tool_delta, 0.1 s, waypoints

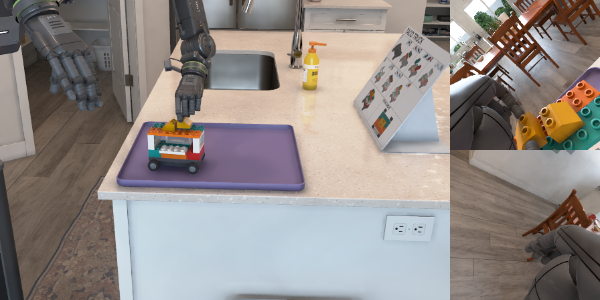R -221 249 780, 0 100 0, 76 0 -64, 81, tips 13 -10 103, 18 89 104, 3 90 105, -11 90 102, -24 88 86. L -97 467 1250, -3 98 -20, 15 21 97, 17, tips 14 -18 91, 14 -58 92, 6 -38 53, -8 -36 47, -19 -35 43. Base. Camera 588, 0 40 92, 100 -1 0

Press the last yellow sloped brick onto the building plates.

R499501501500500500500 L500500501500500499485t500494497i501507497m500500500r500501501l500501501 B500500500
